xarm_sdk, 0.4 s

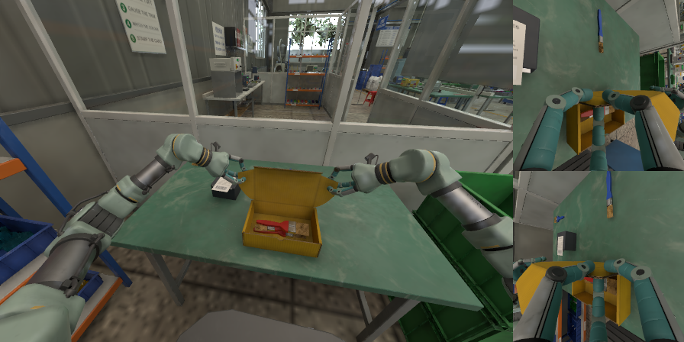R 641 -154 194, 43 64 -64, -43 -48 -77, 18, tips 0 -15 147, 15 9 147, -15 9 147. L 636 175 195, 45 -63 -63, 44 -46 77, 18, tips 0 15 147, 16 -9 147, -15 -9 147. Base. Camera 115 17 560, 83 16 -54, 19 -98 0
right.set_servo_cartesian([640.6, -154.4, 194.3, -129.8, 3.9, -37.5])
right.set_gripper_position(107)
right.move_thumb(0.0, -15.0, 146.7)
right.move_index(15.4, 9.2, 146.5)
right.move_middle(-15.5, 9.1, 146.7)
left.set_servo_cartesian([635.8, 174.9, 195.4, 129.4, 3.9, 39.1])
left.set_gripper_position(106)
left.move_thumb(0.0, 15.1, 146.7)
left.move_index(15.7, -9.1, 146.5)
left.move_middle(-15.1, -8.7, 146.5)
base.move(0.0, 0.0, 0.0)

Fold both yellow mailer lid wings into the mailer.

right.set_servo_cartesian([638.3, -153.1, 194.3, -129.8, 3.9, -37.4])
right.set_gripper_position(46)
right.move_thumb(0.0, -13.3, 146.9)
right.move_index(9.2, 5.5, 146.6)
right.move_middle(-11.4, 6.5, 146.8)
left.set_servo_cartesian([633.3, 173.7, 195.5, 129.4, 3.9, 39.1])
left.set_gripper_position(46)
left.move_thumb(0.0, 11.3, 146.9)
left.move_index(9.5, -4.9, 146.6)
left.move_middle(-13.1, -6.8, 146.7)
